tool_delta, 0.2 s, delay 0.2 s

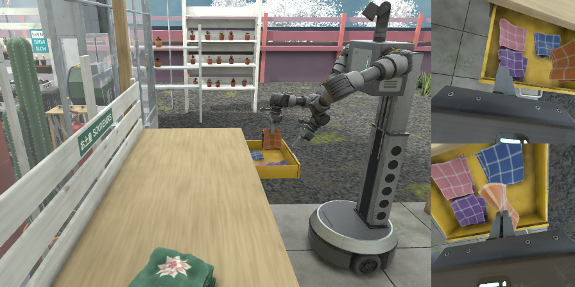R 357 624 1838, -10 99 -2, -4 2 100, 3. L 447 627 1617, -59 81 6, 1 -7 100, 0. Base. Camera 1486, 0 36 93, 100 0 0

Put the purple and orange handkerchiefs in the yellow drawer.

R483460527501506500503 L500500500 B500500500
